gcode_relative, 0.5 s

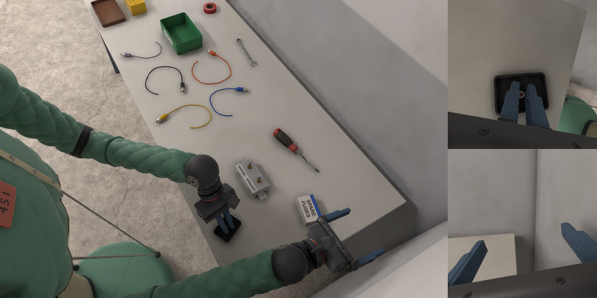R 787 -241 141, 100 0 -7, 2 -98 20, 110. L 503 -67 20, 13 -51 -85, -97 -25 0, 11. Camera 385 -319 908, 20 48 -85, 92 -39 0

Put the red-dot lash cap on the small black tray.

T2 G91 G1 X-0.6 Y1.4 Z13.6 A0.0 B0.0 C0.0 S18.2
